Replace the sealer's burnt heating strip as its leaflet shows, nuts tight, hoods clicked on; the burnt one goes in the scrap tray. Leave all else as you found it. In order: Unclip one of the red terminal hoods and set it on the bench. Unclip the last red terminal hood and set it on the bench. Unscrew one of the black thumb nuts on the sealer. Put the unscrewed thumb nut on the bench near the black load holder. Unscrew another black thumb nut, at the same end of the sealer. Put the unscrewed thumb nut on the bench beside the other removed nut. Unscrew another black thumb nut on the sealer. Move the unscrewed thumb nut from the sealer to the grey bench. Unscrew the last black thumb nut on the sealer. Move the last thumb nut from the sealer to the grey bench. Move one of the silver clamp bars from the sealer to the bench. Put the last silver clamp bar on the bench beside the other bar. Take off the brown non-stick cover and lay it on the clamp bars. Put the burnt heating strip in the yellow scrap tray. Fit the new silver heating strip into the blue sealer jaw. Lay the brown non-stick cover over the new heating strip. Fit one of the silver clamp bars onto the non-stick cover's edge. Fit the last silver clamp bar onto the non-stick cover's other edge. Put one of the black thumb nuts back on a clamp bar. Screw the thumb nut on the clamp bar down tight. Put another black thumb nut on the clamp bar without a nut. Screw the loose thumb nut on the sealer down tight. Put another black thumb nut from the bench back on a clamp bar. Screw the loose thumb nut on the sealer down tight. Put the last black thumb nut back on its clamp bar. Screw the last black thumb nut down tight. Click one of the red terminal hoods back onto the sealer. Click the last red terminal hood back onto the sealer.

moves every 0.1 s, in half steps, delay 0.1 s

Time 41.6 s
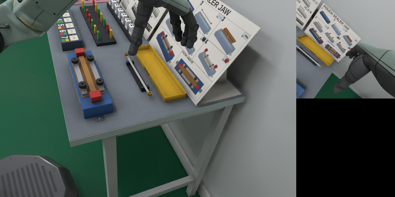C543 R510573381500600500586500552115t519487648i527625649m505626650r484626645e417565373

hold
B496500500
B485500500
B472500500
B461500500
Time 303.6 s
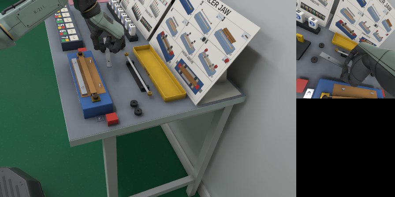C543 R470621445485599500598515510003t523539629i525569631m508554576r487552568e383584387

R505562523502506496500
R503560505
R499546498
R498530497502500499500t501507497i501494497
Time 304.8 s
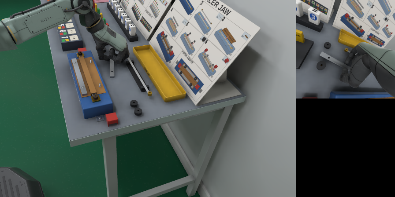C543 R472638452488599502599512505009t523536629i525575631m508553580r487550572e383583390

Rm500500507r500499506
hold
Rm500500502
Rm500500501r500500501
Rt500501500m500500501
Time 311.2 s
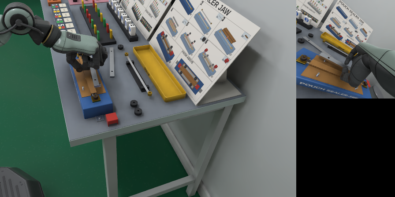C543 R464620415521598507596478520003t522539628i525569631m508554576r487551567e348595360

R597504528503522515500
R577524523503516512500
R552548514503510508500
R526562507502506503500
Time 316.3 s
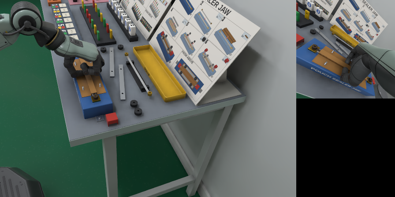C543 R456627414505600502595495531005t522538629i524572631m508552589r487549579e352594362

Rt501506498i501495497m500499496r500500496
Rt501508497i501493496
Rm500500496r500500496
Rt500507498i501492497m500500496r500500497
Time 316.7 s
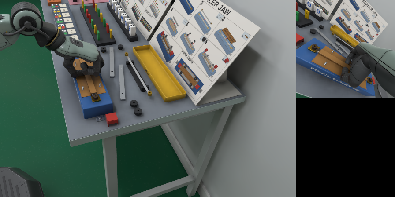C543 R456627414505600502595495531004t523538627i524571630m508551586r487549576e352594362

Rm500500496r500500497
Rm500500496r500501497
Rm500500496r500501497
R500502500
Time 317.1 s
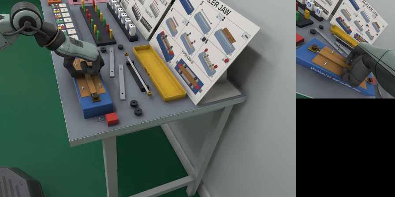C543 R456627414505600502595495531004t522539628i524571630m508552581r487549572e352594362

R500498500m500500497r500501497
R500492500
R500486500m500501498r500501498
R500480500t501509497i502490495r500501498
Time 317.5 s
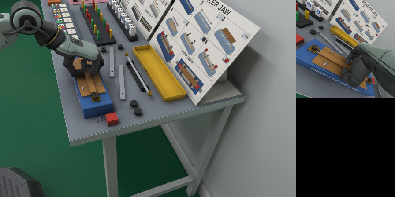C543 R456626414505600502595495531003t522539628i524571631m508552578r487551569e352594362

R500476500
R500474500m500502499
R500484500
R500494500
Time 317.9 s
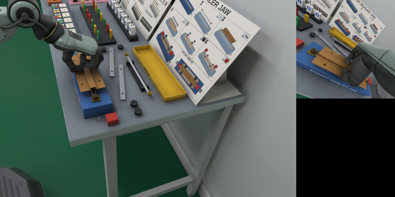C543 R456621414505600502595495531004t522539628i524570631m508554576r487551567e353594363

hold
hold
R517496515
R536494534
R553496552501500502500
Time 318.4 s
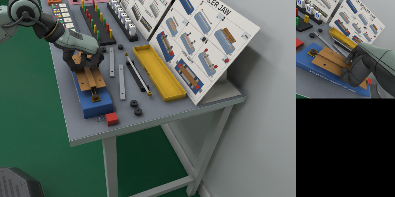C543 R457621415505600502595495531005t522539628i524570631m508554576r487551567e355594364

R562500562
R566504564503500501500
R563512559
R545530543503500501500
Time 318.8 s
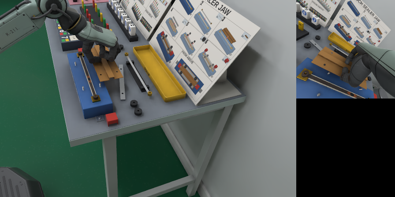C543 R470621428503600503595496531005t522539628i524570631m508554576r487551567e370591373

R526548526
R512552511
R502548503
R497538499
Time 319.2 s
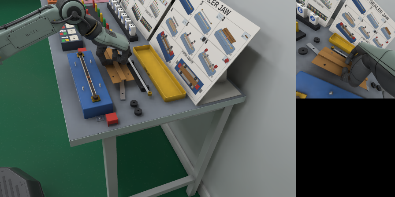C543 R478630435502600503595497531005t522539628i524570631m508554576r487551567e376589377

R499526498t501507498i501493497
Rt500502499i500498499
Rt500499500i500501500
R499502498
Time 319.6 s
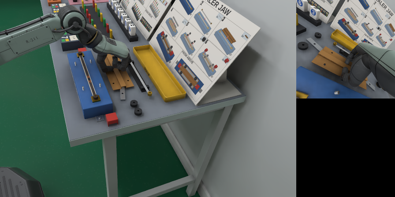C543 R478636435503600504595496531005t522539629i524571631m508554576r487551567e375589376

Rt500499500i500501500
Rt500499500i500501500
R500500500t500496500i500503500
Rt500492500i499509499m500499504r500499504
Rt500495500i499509499m500498508r500498506
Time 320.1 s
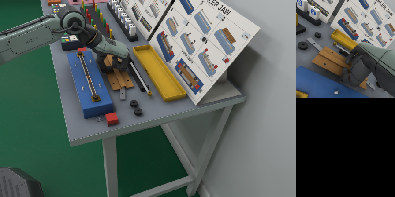C543 R477636435503600504595496531008t522536628i524573631m508554576r487551567e374589376

Rt500499500i499505499m500498509r500499506
Rt500502500m500499508r500499507
Ri500499500m500500506r500499506
Rr500499505
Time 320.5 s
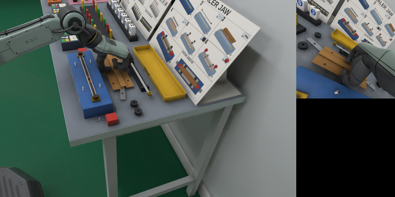C543 R477636435503600504595496531015t522532628i523581630m508552585r487550574e374589376

Rr500499503
hold
R500496500
R500478500m500500501
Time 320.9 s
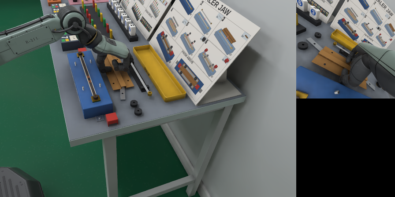C543 R477636435503600504595496531014t522533628i523580630m508552589r487548579e374589376

R499454498500502500500
R497432488500510500500
R494426473500520500500t500501500i500499500
R492450451500536500500t500505500i500495500
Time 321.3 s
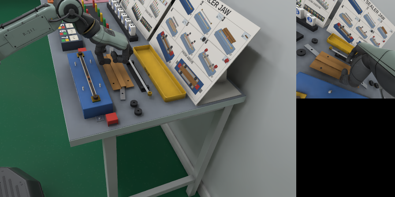C543 R477624433504600504597495526014t522533628i523580630m508552590r487548579e375589376

R488482434498550501500
R485500426497556502500
R484502424496556501500t500498500i500500501
R484500424496556501500t500499499i500498499m500500499r500500499
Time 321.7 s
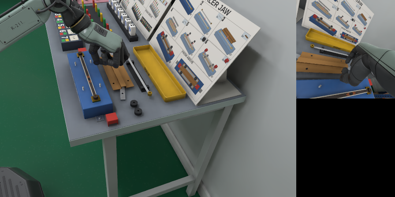C543 R474620418505600502599496488007t522537628i524576630m508552590r487548579e371591374

R484502424497556502500t500497500i500499500m499500500r500500501
R487502425498556501500t500502500
R487502425497556502500i500498500m500500499r500501500
R486500423497556502500t500500501i500500501m501500500
